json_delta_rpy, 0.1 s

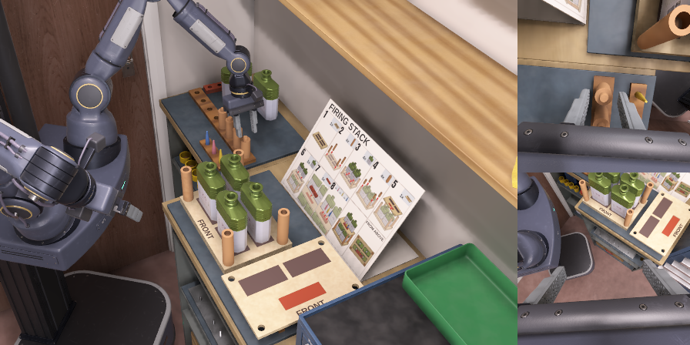R 349 -339 440, 10 54 -84, 98 -18 0, 110. L 470 328 128, 14 -16 -98, -78 -63 -1, 40. Base. Camera 789 -1114 1300, -14 73 -67, 98 20 1

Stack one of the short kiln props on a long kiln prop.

{"left": {"position": {"x": -1.1, "y": -0.5, "z": -12.6}}}
